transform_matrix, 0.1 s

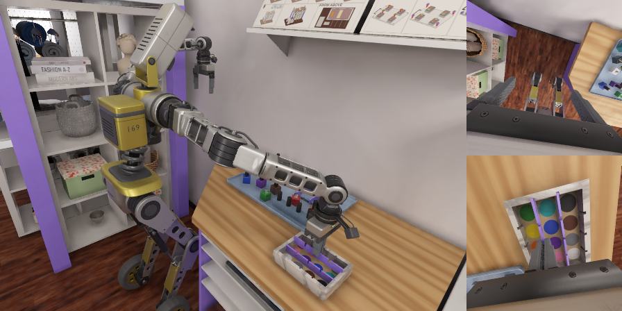R 153 -742 53, 0 0 -100, -100 5 0, 3. L 391 100 334, 0 0 -100, 0 -100 0, 110. Base. Camera -452 -981 628, 64 64 -43, 72 -69 5
right matrix: -0.052 -0.999 0.002 0.153 -0.999 0.052 0.003 -0.742 -0.003 -0.002 -1.000 0.053; gripper: 0.003
left matrix: 1.000 0.000 0.001 0.391 0.000 -1.000 -0.001 0.100 0.001 0.001 -1.000 0.334; gripper: 0.110
base: 0.000 0.000 0.000

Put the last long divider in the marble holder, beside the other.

right matrix: -0.051 -0.999 0.002 0.153 -0.999 0.051 0.001 -0.742 -0.001 -0.002 -1.000 0.047; gripper: 0.000
left matrix: 1.000 0.000 0.001 0.391 0.000 -1.000 -0.001 0.101 0.001 0.001 -1.000 0.334
